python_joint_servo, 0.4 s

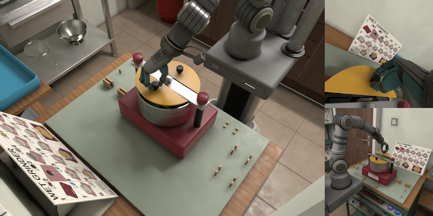R joints 24 6 22 109 -32 37 50, 513 -62 263, 0 1 -100, 86 -52 0, 14, tips 13 25 105, 20 52 106, 6 52 105. Torso joints 571. Base. Camera 879 273 828, -45 -38 -81, -65 76 0
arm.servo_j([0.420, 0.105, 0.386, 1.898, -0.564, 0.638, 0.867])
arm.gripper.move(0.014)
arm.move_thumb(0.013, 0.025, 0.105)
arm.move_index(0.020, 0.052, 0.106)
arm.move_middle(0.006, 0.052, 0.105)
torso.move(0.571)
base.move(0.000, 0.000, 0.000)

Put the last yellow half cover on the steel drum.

arm.servo_j([0.439, 0.099, 0.379, 1.946, -0.545, 0.552, 0.832])
arm.gripper.move(0.000)
arm.move_thumb(0.015, 0.042, 0.099)
arm.move_index(0.019, 0.041, 0.102)
arm.move_middle(0.005, 0.045, 0.102)
